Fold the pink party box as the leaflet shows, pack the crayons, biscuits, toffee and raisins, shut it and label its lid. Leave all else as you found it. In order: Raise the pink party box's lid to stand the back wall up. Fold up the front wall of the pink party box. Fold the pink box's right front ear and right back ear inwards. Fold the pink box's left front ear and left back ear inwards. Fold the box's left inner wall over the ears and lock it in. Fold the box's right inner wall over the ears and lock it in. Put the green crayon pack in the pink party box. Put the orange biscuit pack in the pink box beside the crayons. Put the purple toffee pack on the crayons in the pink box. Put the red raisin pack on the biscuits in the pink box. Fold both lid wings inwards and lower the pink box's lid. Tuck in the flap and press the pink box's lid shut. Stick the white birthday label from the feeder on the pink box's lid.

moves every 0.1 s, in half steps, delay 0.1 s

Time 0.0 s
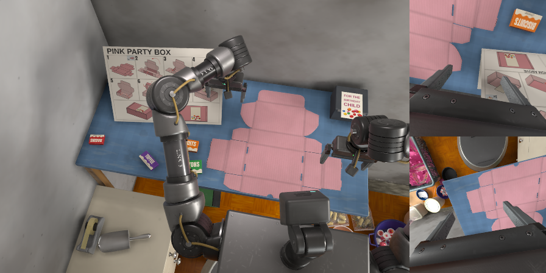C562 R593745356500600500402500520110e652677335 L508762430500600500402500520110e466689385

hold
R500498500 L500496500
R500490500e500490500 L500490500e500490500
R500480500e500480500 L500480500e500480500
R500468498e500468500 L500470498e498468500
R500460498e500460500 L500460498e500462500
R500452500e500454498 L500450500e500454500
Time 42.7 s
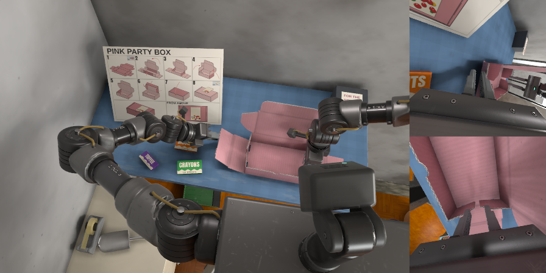C562 R577780375499600501522499598031e630681365 L502780399574564518567427485019e407703354

L537484491504494498540
L531494490504494498530
L518498497502498500500
L506502500
hold
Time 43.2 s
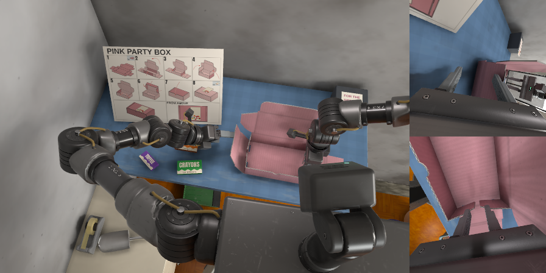C562 R577780375499600501522499598032e630681365 L508776397574563523567427485070e407704354

hold
hold
L504502504
L506502504
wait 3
L530494496502496500500
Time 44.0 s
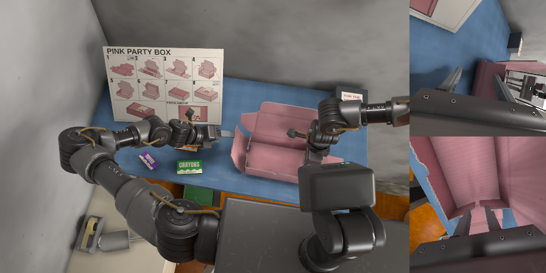C562 R577780375499600501522499598032e630681365 L508777397574563523567427485070e408704354

L557488488506494500500
L571492486508492503500
L567502487509490507490
L565508487511492515500e551522540
L561514487512494523486e564516551
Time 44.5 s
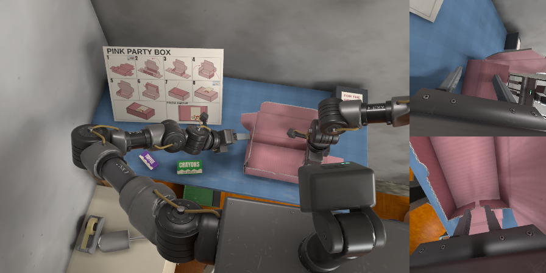C562 R577780375499600501522499598032e630681365 L522775394571563532570430485069e413709359

L559518489512496529500e579508562
L551522490507500533494e589500565
L533524495507502539500e593486566
L514532499509500543493e601476566
L504538502508500547500e621472566
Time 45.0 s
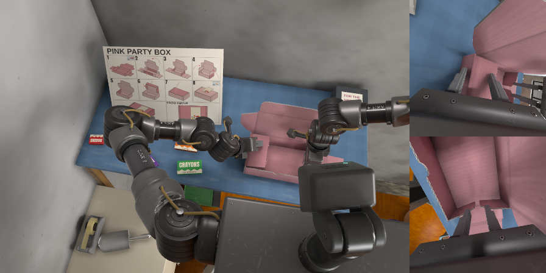C562 R577780375499600501522499598032e630681365 L532779391550577540587454481046e433710373

L504546502508502549494e642478559
L500546504508500551500e659478551
L500544504508500551493e674474538
L493530508508500549500e671464521
L493518508509500541474e644464509
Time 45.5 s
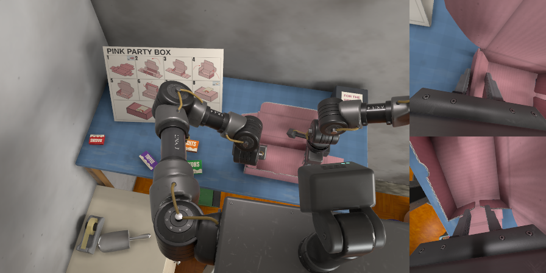C562 R577780375499600501522499598032e630681365 L532788391516587548597495477034e469702387

L489508509506498527500e592470501
L493508508501498510500e536482501
L491510507498498502500e498494502
L489506507496496496500e476498502
L489504507494496494500e462502501
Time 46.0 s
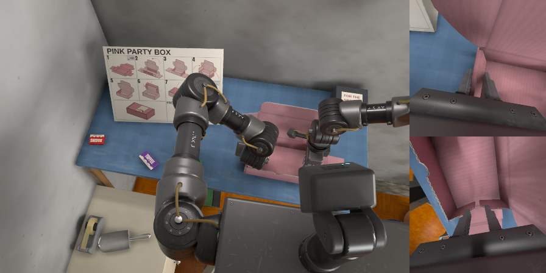C562 R577780375499600501522499598032e630681365 L531788391508586550597505477024e485696389

L489504507495498492500e454500500
L493512508498498498500
L500520506500498504500
L500530506
L500538504500498504496
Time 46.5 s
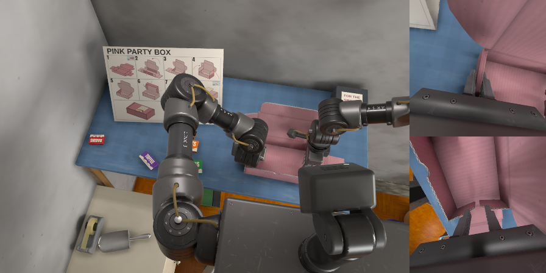C562 R577780375499600501522499598032e630682365 L529789392512586549597499478011e477696389

L500542504498498502504
L500542504
L500534504
hold
L500528506
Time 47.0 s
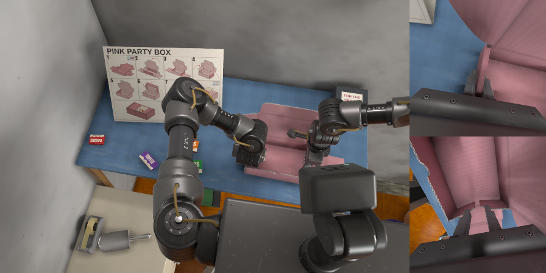C562 R577781375499600501522499598032e630682365 L529793392510588547598500478010e477699388

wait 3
R532502499498508502468 L500520506
R562484497500516506500 L500514506
R589490497501528510500 L500512506
R591502497503536512500
R575510496502552506500
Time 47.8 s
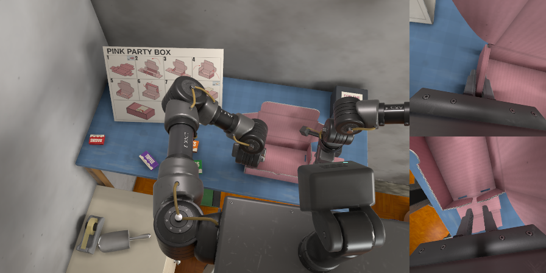C562 R588778374495600502532500595016e643680360 L529793392511588547598500478010e477699388

R554510500498564500500
R542512505496570498500
R542516507496572498500
R544518505498572498500
R544516505498570498500e521510486
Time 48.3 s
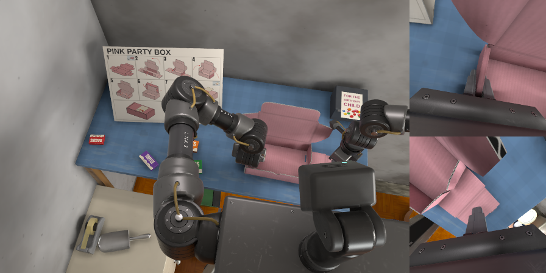C562 R603781374495600504578501563000e657684353 L529793392511588547598500478010e477699388

R542514505498570498500e521506486
R540516505496572498500
R538520505496572498500
R532526504496566498500
R524538504498542500500
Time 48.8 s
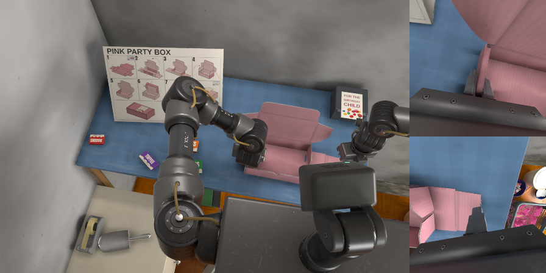C562 R613785375499600504600501504000e662688349 L529793392511588547598500478010e477699388

R516548503500516500500
R510536503
hold
hold
hold
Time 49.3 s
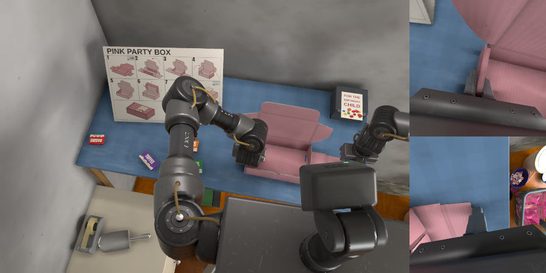C562 R617793375500600503599500485000e663694348 L529793392511588547598500478010e477699388

hold
R500502500
hold
R498500500
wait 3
R504502500
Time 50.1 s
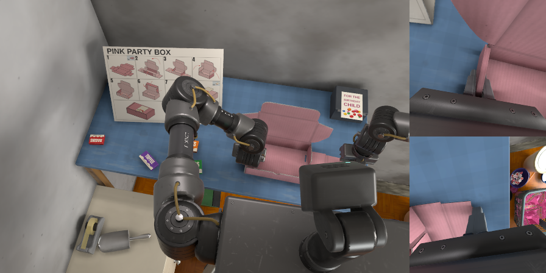C562 R617793375500600504599500485000e663693348 L529793392511588547598500478010e477699388

R506502498500502500500
R506502498
R506502498
R502508500
R500514502
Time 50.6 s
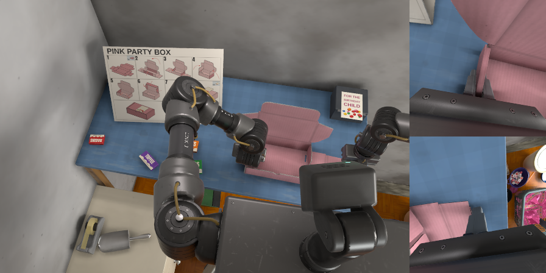C562 R618793374500600504599500484000e664693347 L529793392511588547598500478010e477699388

R494512504
R492506503
R490504505500500502500
R490504505502502506500
R492500503515506513500
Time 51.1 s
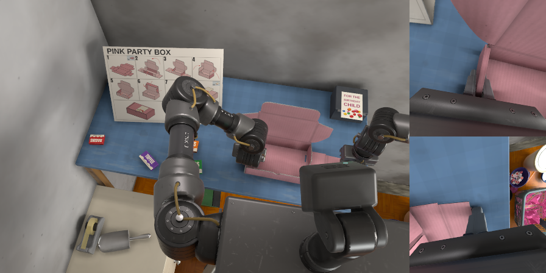C562 R617794374500600503599500484000e663695347 L529793392511588547598500478010e477699388

R494496504531510520500
R494490502536514525500
R492484501536518527500e570516421
R490478503532516531500
R488476505525512534500
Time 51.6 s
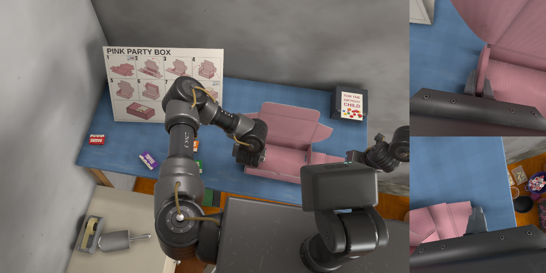C562 R616792374484594530594523476000e677698334 L529793392511588547597500478010e476699388

R488476505519506538500
R488478505513502541500
R488482505511500541500
R486486505511500541500
R486488505513500541500
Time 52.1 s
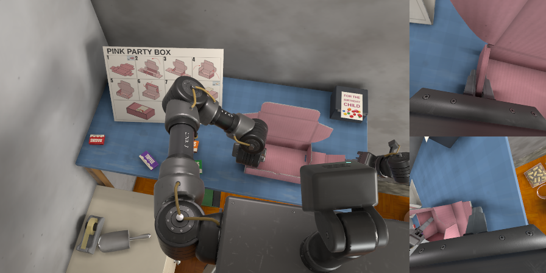C562 R614786375457579543580556478000e689702314 L529793392510588547598500478010e477699388

R486490505511500539500
R483492507508500525500
R479492506503500510522
R480482504502498502500
R484472503502496498540
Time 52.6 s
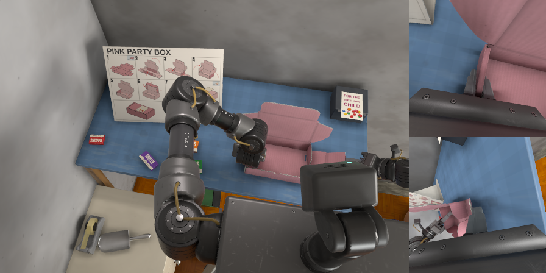C562 R610784376441565548566573482005e691707306 L529793392510588547598500478010e477699388

R480468502504498498533
R474474502504504498540e499492510
R466480503506506498529
R463488505506506498500
R476496504
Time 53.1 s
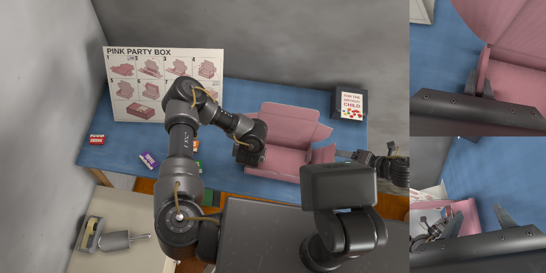C562 R604777376443563552566573484070e691705308 L529793392511588547597500478010e476699388

hold
hold
R473494508502504498500
R445486514506506498500
R428490516506508494500
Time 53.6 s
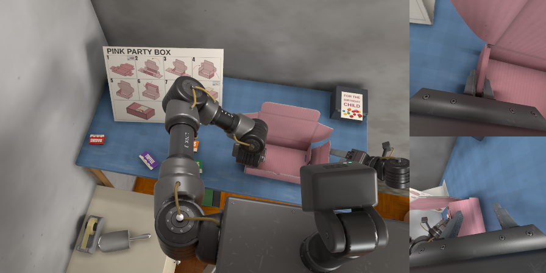C562 R598775377444562555566573484070e690707310 L529793392510588547597500478010e477699388

R432500517507510489490
R437508515504508480500e446524572
R439514513500506474486e435510589
R443516512496502470500e424490604
R451522510493500467493e409474611
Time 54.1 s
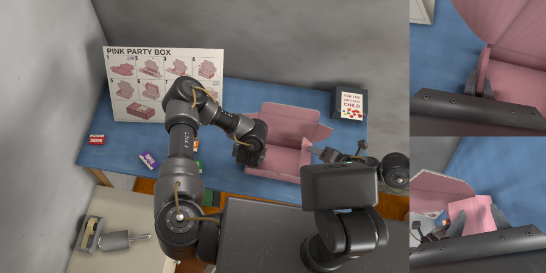C562 R582776381458568561575563482056e677713326 L529793392511588547597500477010e477699388

R469524508491500463500e397456614
R488532505489500457493
R500538504490498453500
R498542504488498453495
R502544502486500449500e338472574
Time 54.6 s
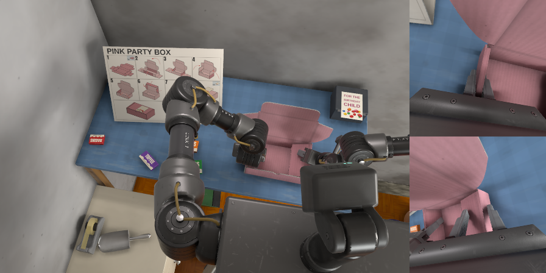C562 R577782381484582555593532479040e651704353 L529793392510588547598500478010e477699388

R506542502486502449493e335464559
R512530503488502453500e350458540
R512518503489502461473e382464523
R514506501494502475500e427474510
R510506501e467482505
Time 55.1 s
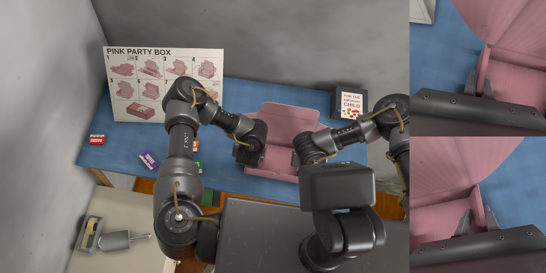C562 R579788381517586548597493478029e614694366 L529793392510588547598500478010e477699388

R512506501498502498500e492488501
R514504501498502504500e512484501
R514502501499502508500
R512502501499502508500
R506510502500502504500
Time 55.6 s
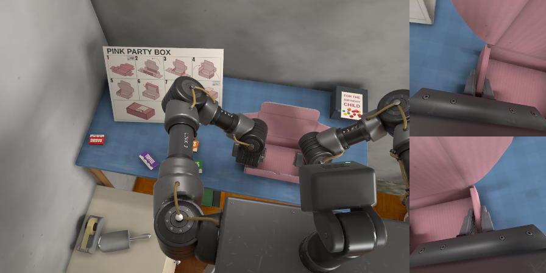C562 R580788381511586549598500478010e616690367 L529793392510588547598500478010e477699388

R502518502498502498500
R502528502 L500512506504500498500
R502536502e509538493
R502540502
R502540502
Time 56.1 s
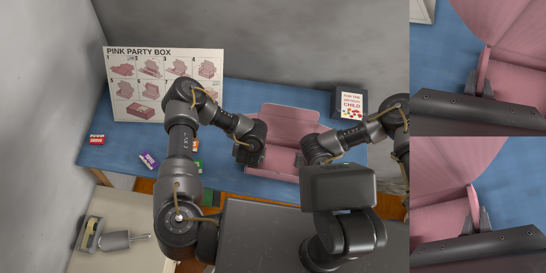C562 R581791381512586549597500477010e618693366 L529793392510588547598500478010e477699388

R502532504
hold
hold
R504512506 L500504506
R504498506504500498519 L500498506504500498519
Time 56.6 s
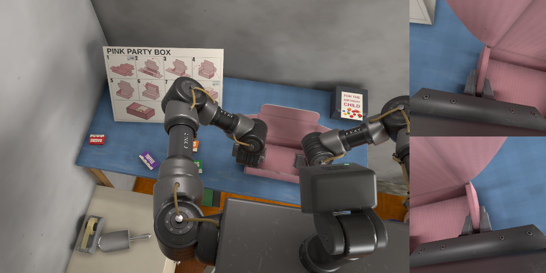C562 R580792380511588547597500477009e620695366 L529793392510588547598500478010e477699388

R504496506 L500496506
R502496504
L498498498504500500500
hold
L500502500
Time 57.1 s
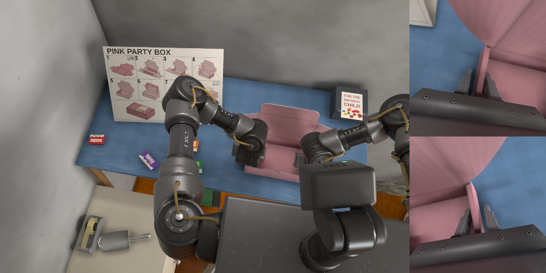C562 R581792381511587548597500478028e619695366 L529792392511587548598500478029e477699388

R500494500 L500496500
R496458494e483454509 L500460494
R495418486500500500506e465404511 L499418486500500500540e533418511
R500396476e457370509 L488396477500502500540e541376509
R508398471500494500500e478378498 L470400474500508502540e506388504
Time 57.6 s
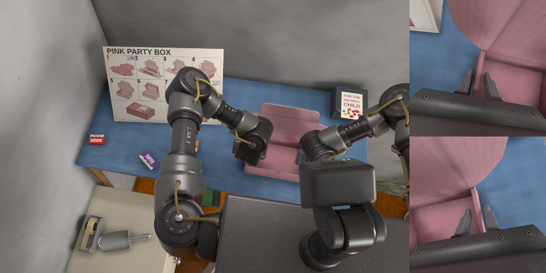C562 R580781379511587548598500478028e615685367 L529781391511587548597500478031e480692390

R518430475494474496500 L452432476498528504540e422444500
R521468484490452493500 L437468481496548506528
R525494488489442493500e630512478 L425494486493558508500
R529500488489440493500 L419504486493562508500
R535502485489440493500 L415508481494562506500
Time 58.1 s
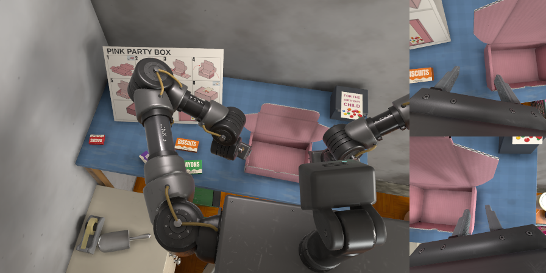C562 R585768374499589545599495511034e627669365 L515769385523589540584503446080e457679388

R535502483488440495500 L414508477496562506500
R535502487488438495500 L411506479496564506500
R537504493489438493500 L411508481494564506500
R536504503489438493500 L411510483494562506500
R536504507489438493500e555494460 L413512483494562506500e433490429
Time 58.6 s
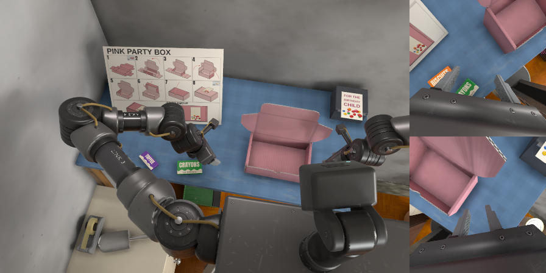C562 R594769371484594530579493561034e658674352 L492771380534592519542503409080e413686364

R535502511489438493500 L421520484494560506500e458490451
R535500515489438493500 L433532487496554506500
R535500519487438493500 L453552490498536504500
R534500523488442495500 L474564494
R523500516492462497500 L490548497
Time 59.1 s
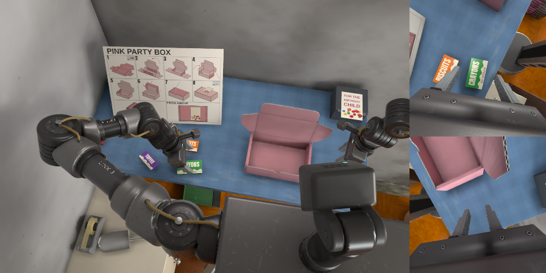C562 R603769375479597509534498594034e666672346 L475780376534594500501500400080e402686352

R510500507496484498500 L496520500
R500500500500496498500 L500502500
R500500498
hold
hold
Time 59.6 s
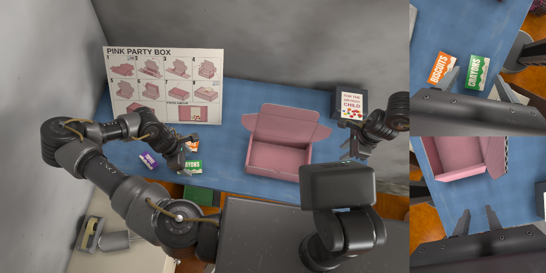C562 R605769376480598505523500597034e666671346 L475784376534594500501500400080e403689352

hold
L500498498
L498496496
hold
hold
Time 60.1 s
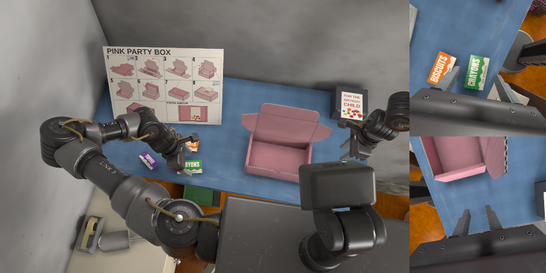C562 R605769376480598505523500597034e666671346 L474784376534594500501500400080e402689352

hold
L500522500
L498542498500498500500
L498548496
L498538498500498500464
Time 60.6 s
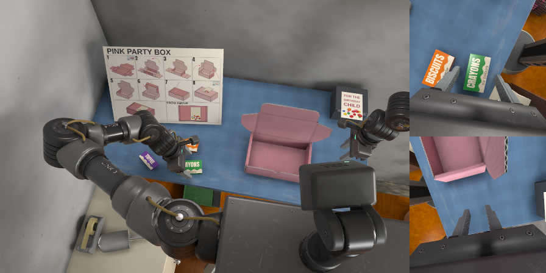C562 R605769376480598505523500597034e666671346 L474789376534594500501500400080e403691352

L498520500
hold
hold
L500500498
hold
L500494500
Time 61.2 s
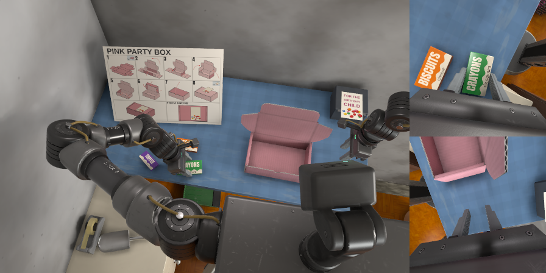C562 R605769376480598505523500597034e666671346 L474793375534594501502500400052e404693353

L506464502500500500504
L514432503500496500500e496466500
L527426508500478500500e500462506
L543442513500456500500
L555462516500442500500
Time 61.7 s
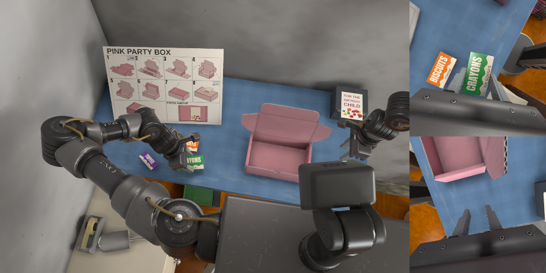C562 R605769376480598505523500597034e666671346 L477782376534594503508500400052e403688353

L563476519500436500500
L567482521500434500500
L569484521500434500500
L571484520500432500500
L571486520500432500500e627474592
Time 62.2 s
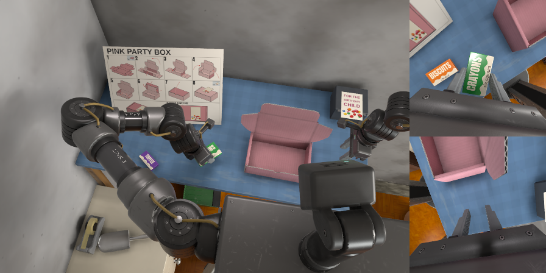C562 R605769376480598505523500597034e666671346 L492775381527594520560500420052e416687367

L571486518500432500500e647466590
L573486518500434500500
L579488512500442502500
L590490505500454502500e677460542
L607492494500472500500e679458526
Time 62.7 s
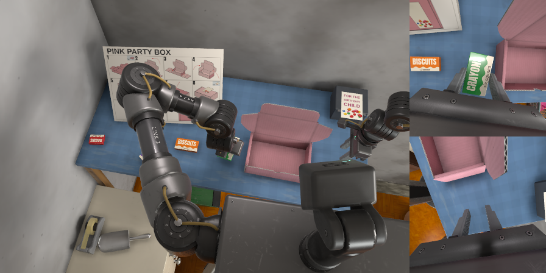C562 R605770376480598505523500597034e666671346 L511772386512594532594500465052e453680387

L619498487500488500500e660474509
L620518481
L606544480
L569570487
L531588494
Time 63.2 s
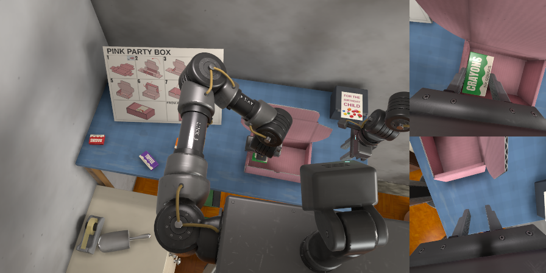C562 R605769376480598505523500597034e666671346 L540775383507594533597501478052e492679389

L506582498
L496560500500500498513
L496532500
hold
hold
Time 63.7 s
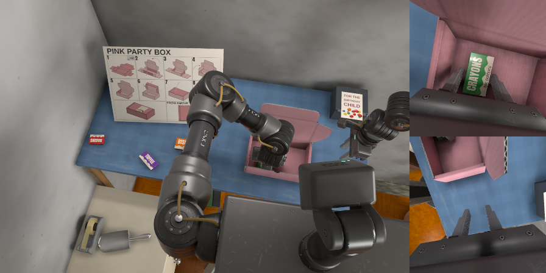C562 R605769376480598505523500597034e666671346 L544792382508594533597500478065e496694388

hold
hold
hold
hold
hold
